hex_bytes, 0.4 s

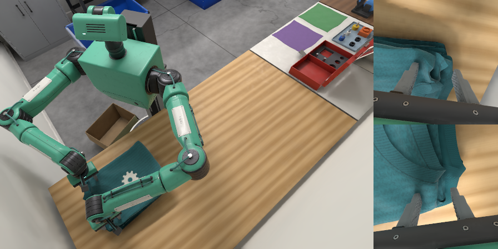R -518 991 296, -11 99 -9, -76 -14 -63, 50. L -386 990 126, -10 99 -8, -77 -13 -62, 58. Base. Camera 1900, -6 86 51, 100 7 0

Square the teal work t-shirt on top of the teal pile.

7FF80081B8008008008BE8087FC82A80080080078F800800800
